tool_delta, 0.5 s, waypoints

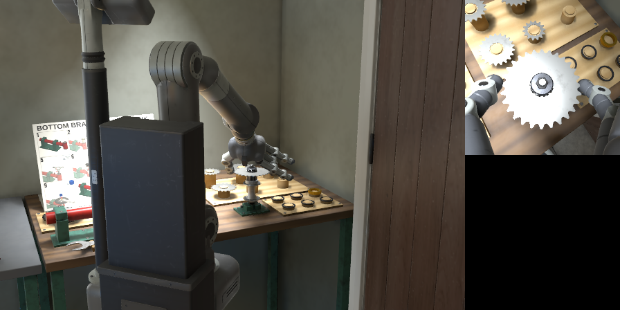R 59 547 1816, 13 75 64, 98 -2 -19, 112, tips 0 -70 177, 30 123 159, 0 65 180, -30 124 158. Base. Camera 683, 0 26 96, 100 1 0

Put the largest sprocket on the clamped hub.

R487500515500500500485t500510501i500502498m500486501r500502499 B500500500
